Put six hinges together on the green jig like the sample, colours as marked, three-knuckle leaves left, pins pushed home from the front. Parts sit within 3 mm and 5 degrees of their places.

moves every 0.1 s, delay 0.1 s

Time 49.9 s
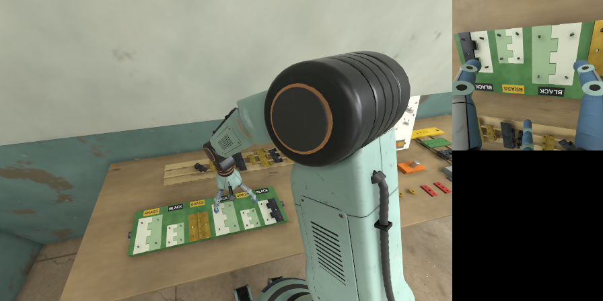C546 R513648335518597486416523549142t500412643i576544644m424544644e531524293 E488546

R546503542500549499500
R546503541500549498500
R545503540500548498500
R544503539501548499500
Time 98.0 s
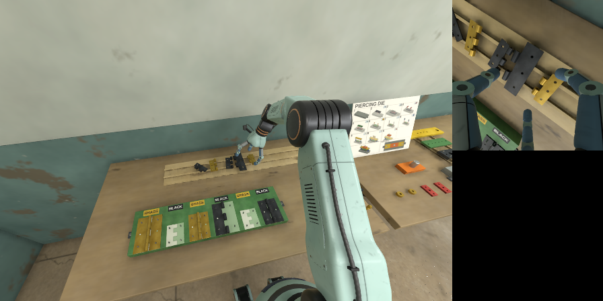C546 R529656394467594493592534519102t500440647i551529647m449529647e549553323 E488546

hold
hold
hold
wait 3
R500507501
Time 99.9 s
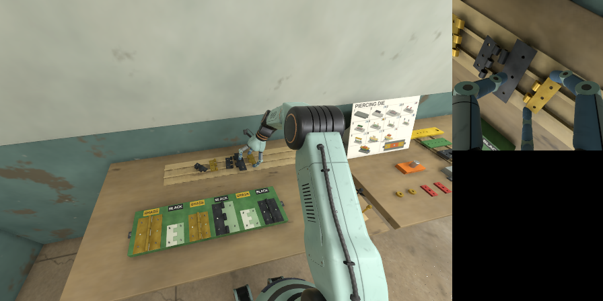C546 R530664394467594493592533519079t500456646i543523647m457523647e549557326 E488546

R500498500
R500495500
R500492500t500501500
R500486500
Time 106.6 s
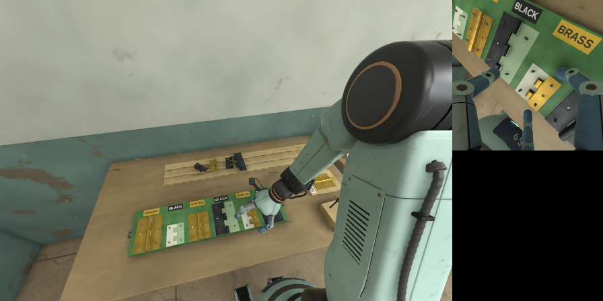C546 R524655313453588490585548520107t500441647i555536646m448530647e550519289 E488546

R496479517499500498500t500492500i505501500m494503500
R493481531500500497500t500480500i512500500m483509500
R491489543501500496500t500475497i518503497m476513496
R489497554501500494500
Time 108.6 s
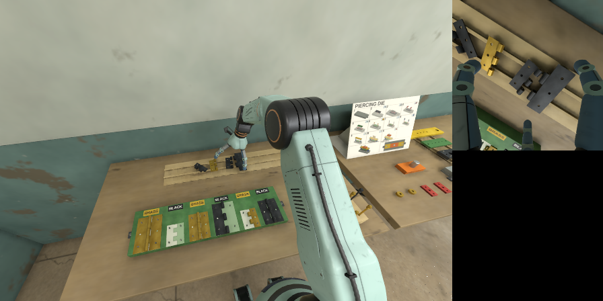C546 R508656390479598496596521520142t500412643i576544643m424544643e536550320 E488546

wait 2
R502506500499500506500
R503513500498500511500
R504515501498500509500
R501513500t500506503i495497503m505497503
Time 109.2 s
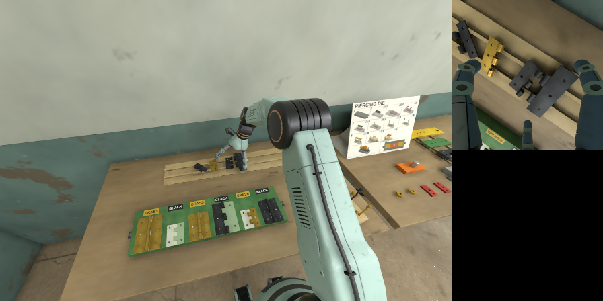C546 R509659390470595494593531519142t500412643i576544643m424544643e539553322 E488546

R500509500t500512503i489494503m511494503
R500506500t500511503
R500503500
Ri499500501m501500501
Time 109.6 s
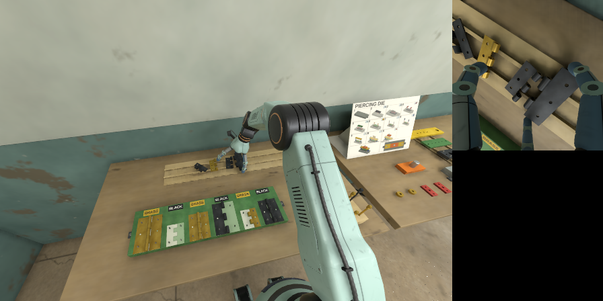C546 R509663390469595494593532519141t500423646i569539646m431539645e539555323 E488546

Rt500502500
Rt500496500i494497502m507497502
Ri488494503m512494503
Rt500500502i483491504m517491504
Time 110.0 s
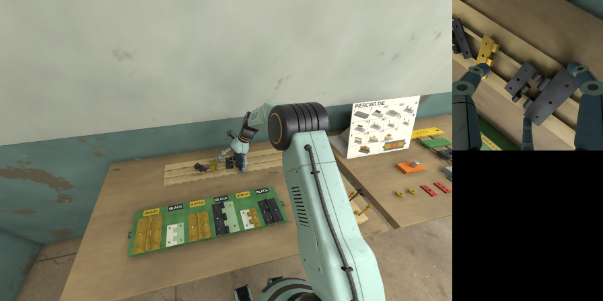C546 R509663390469595494593532519140t500421647i569537646m432538646e539554323 E488546

R500499500t500505502i481491504m518491504
R500498500m518493504
R500495500
R500491500
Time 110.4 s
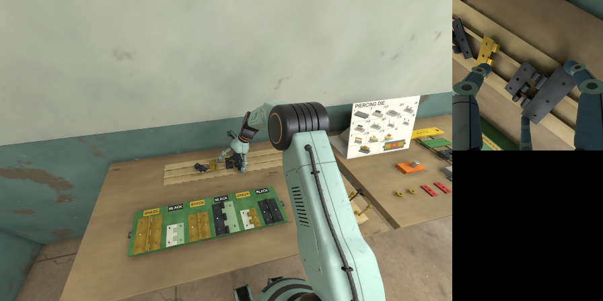C546 R509662390469595494593532519134t500426648i568533647m432533647e539554323 E488546

R500485500
R500481500
R500477500
R500476500
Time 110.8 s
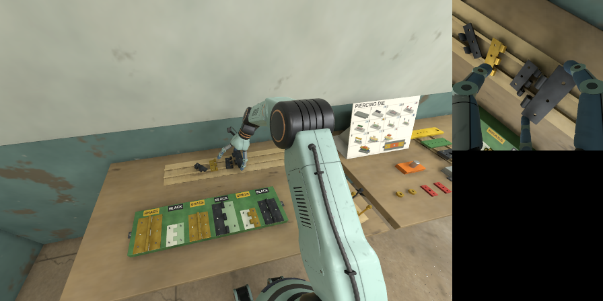C546 R509654390469595494593532519133t500426649i568533647m432533647e539550320 E488546

R501483500
hold
hold
hold
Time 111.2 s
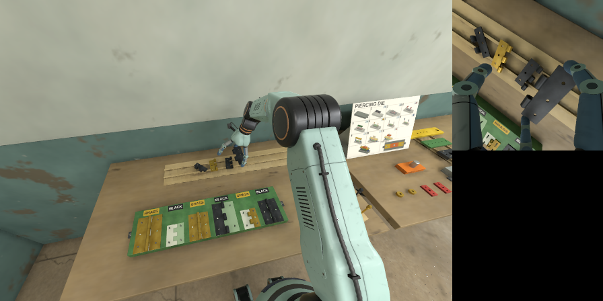C546 R509650390469595494593532519133t500426649i568533647m432533647e539548319 E488546

R499500495
R498499488
R496499476
R494499465
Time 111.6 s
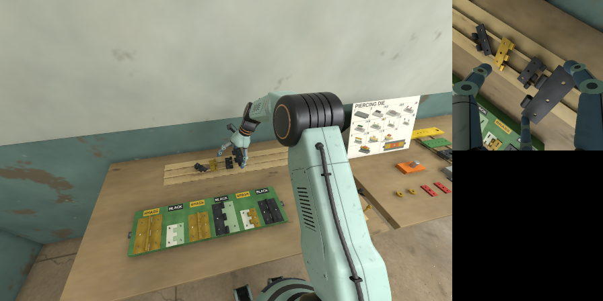C546 R508650385469595494593532519133t500426649i568533647m432533647e539544316 E488546

R492498453
R491498443
R490498437
R489498434
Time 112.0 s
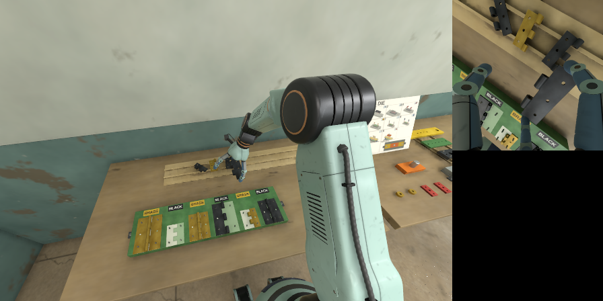C546 R505650361469595494593532519133t500426649i568533647m432533647e538531304 E488546

R489498433
R490499435
R490500436
R490501439
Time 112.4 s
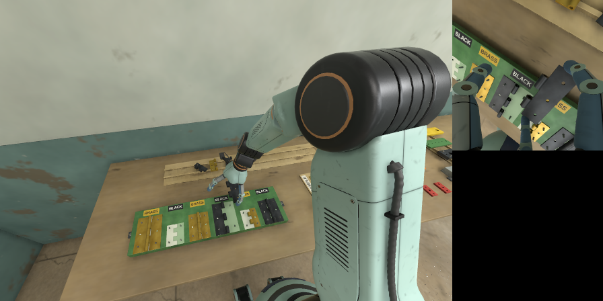C546 R500650333469595495593532519133t500426649i568533647m432533647e537520288 E488546

R492504450
R494509462
R496511477499500501500
R498510489i482496503
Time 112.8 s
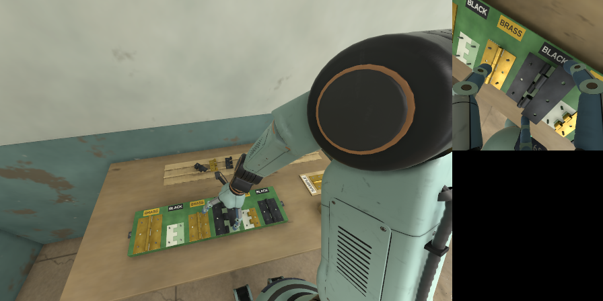C546 R498653316469595494593532519133t500426649i568533647m432533647e536517283 E488546

R499506496
hold
hold
hold
hold
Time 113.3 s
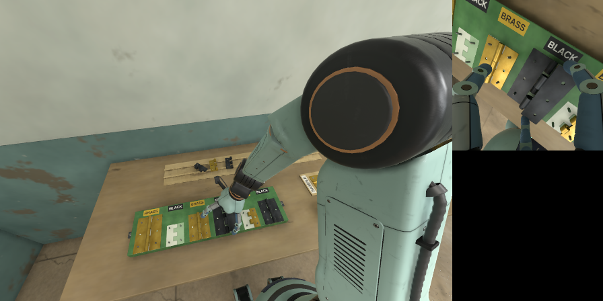C546 R497654315468595494593532519133t500426649i567532647m432533647e535517284 E488546

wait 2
R501502501500499499500
R501504502500499498500
R501504502
R501503501
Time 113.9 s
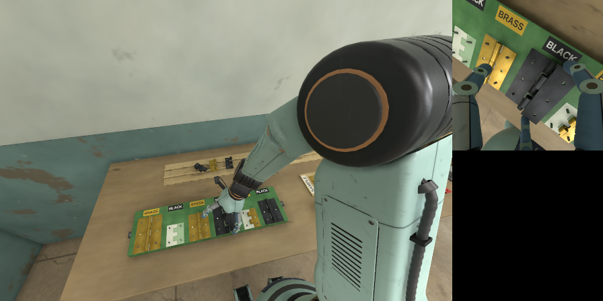C546 R498656315470595493593531520133t500426649i567532647m432533647e534518285 E488546

R501503500
R500502499
R500501498
R500501498
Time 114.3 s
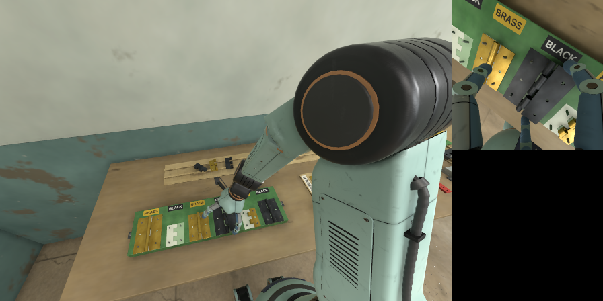C546 R498657315470595493593531520133t500426649i567532647m432533647e534519286 E488546

hold
R500500500
R500501501
hold
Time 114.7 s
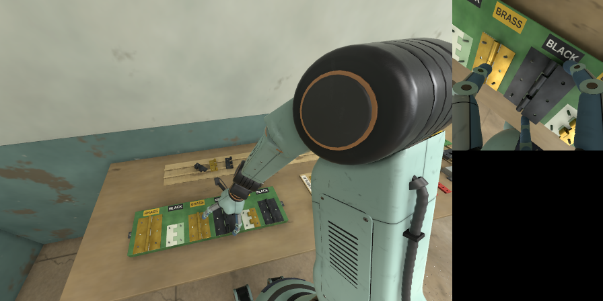C546 R498657315470595493593531520133t500426649i567532647m432533647e534519286 E488546

hold
hold
Ri485495503m517494503
R500501500t500496499i492499503m510498503
